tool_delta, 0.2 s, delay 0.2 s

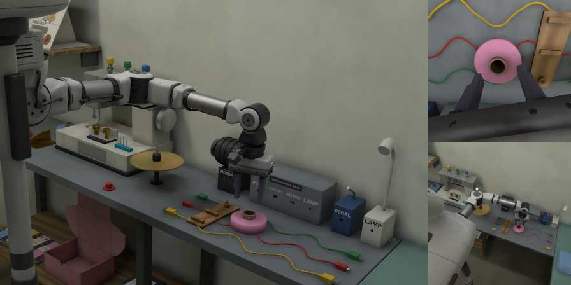R 124 615 1346, 0 100 -1, -92 0 40, 55. Base. Camera 708, 2 33 94, 100 -5 0

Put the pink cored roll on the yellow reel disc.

R499497506500500500500
